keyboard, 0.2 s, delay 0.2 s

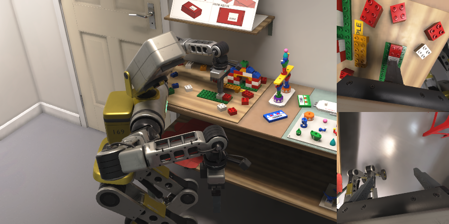R 74 915 922, 0 100 0, -7 0 -100, 110. L 165 1019 1698, 0 100 0, -54 0 -84, 0. Base. Camera 1074, -4 55 83, 100 8 0

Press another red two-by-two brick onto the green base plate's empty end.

L> r3 w33 e9 z46
